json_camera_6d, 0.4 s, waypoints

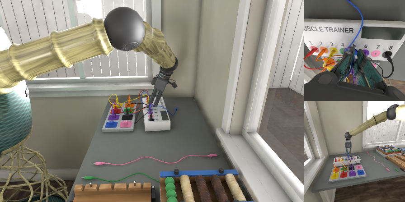R 12 2 1130, -33 83 44, -19 40 -90, 10. Camera 574, -2 -91 -41
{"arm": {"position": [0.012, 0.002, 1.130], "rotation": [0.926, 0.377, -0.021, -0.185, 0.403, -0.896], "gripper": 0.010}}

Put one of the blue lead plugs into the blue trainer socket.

{"arm": {"position": [0.012, 0.007, 1.131], "rotation": [0.926, 0.378, -0.022, -0.186, 0.403, -0.896], "gripper": 0.000}}
